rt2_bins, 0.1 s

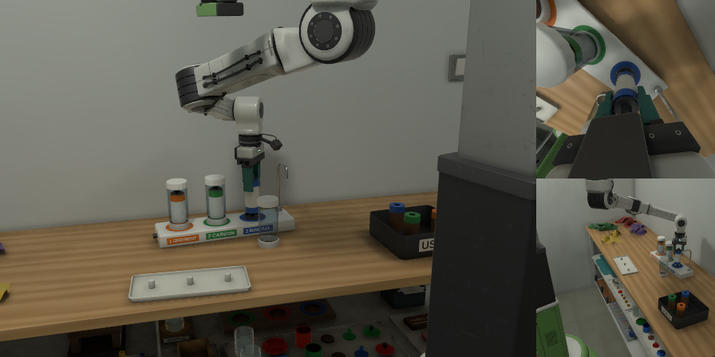R 861 -78 140, 0 0 -100, 65 -76 0, 41. Base. Camera -515 594 613, 85 -45 -28, -47 -88 -2

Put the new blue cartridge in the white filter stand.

0 128 128 124 128 128 128 169 128 128 128
